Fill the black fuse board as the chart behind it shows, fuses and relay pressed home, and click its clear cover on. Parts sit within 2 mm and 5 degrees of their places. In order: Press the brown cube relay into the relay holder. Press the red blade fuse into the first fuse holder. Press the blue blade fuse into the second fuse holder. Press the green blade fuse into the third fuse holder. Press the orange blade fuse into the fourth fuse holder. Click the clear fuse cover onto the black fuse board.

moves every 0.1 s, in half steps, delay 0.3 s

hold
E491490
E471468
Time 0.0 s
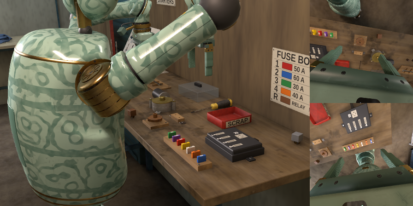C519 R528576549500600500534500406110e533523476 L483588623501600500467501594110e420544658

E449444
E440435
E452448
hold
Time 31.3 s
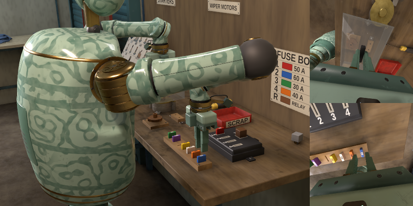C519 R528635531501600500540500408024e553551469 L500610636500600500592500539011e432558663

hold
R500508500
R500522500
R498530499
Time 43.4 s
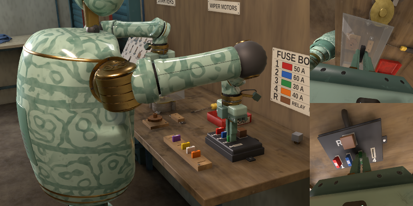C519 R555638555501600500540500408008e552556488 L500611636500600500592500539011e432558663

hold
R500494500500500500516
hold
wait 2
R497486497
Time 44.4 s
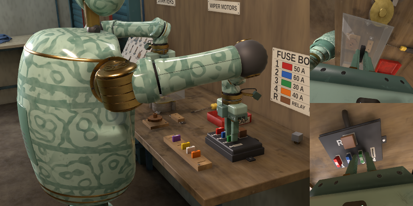C519 R555636555501600500540500408024e552554487 L500610636500600500592500539011e432558663

R409494453
R408502454
R409512453
R427526462
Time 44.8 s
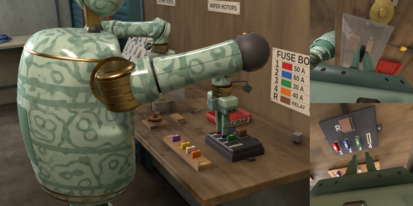C519 R544629549501600500540500408024e552549481 L500610636500600500592500539011e432558663

R458538478
R482536490
hold
R498504499
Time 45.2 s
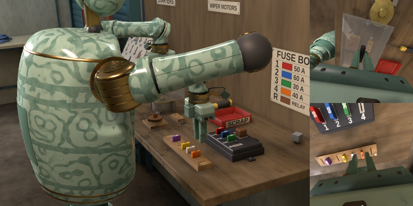C519 R526632540501600500540499408024e552550478 L500610636500600500592500539011e432558663

hold
hold
hold
R497514500
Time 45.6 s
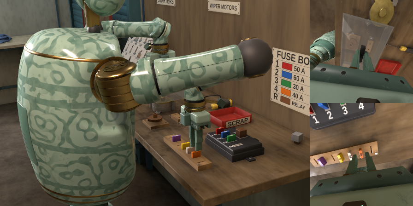C519 R524637539501600500540499408024e553553479 L500610636500600500592500539011e432558663

R497528500
R500530500
R500524500
R498514499
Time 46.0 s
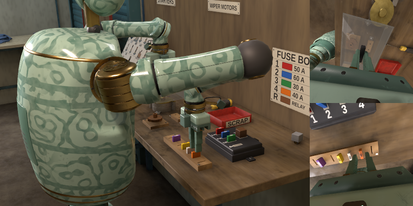C519 R524639539501600500540499408024e553554479 L500610636500600500592500539011e432558663

R498508499
hold
hold
R500498500501498498476
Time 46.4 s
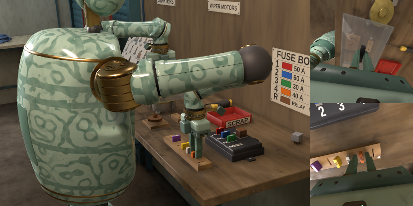C519 R524643539501600500540499408024e553557481 L500610636500600500592500539011e432558663

hold
R498500499500500500500
hold
R500496500
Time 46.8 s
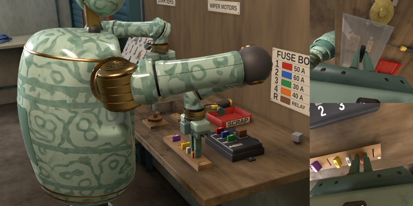C519 R524644539501600500540500409008e553557481 L500610636500600500592500539011e432558663

R500476500
R501454498
R510432501
R525426505
R552448512
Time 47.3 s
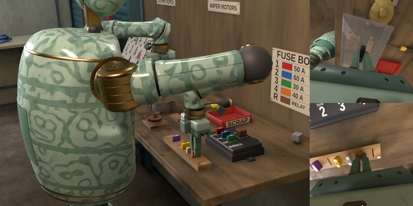C519 R524642539501600500540500408008e553556480 L500610636500600500592500539011e432558663

R580476517
R591492519
R594498519
R591502519
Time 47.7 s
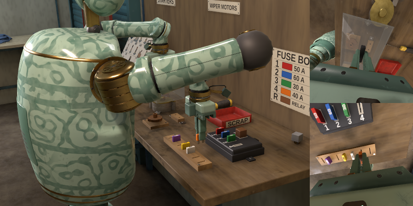C519 R530628540501600500540500408008e552547476 L500610636500600500592500539011e432558663

R584508518
R558524512
R527534505
R507524501
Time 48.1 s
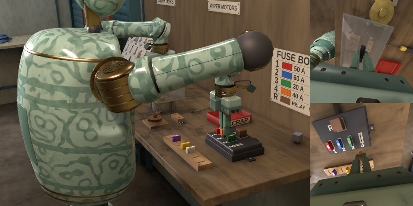C519 R550627545500600500540500408008e552548476 L500610636500600500592500539011e432558663

hold
hold
hold
R500504500500502500500
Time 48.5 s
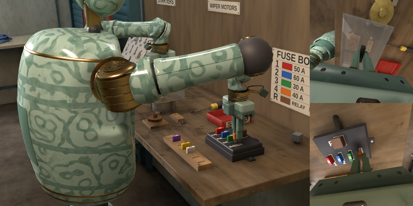C519 R558633546501600500540500408008e553552479 L500610636500600500592500539011e432558663

R501510498
R500512500
R498514499
R498516499
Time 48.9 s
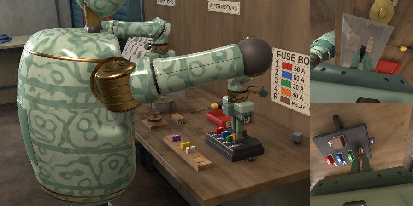C519 R558633547501600500540500408008e553552479 L500610636500600500592500539011e432558663

R498518499
R498524499
R498528499
R498530499
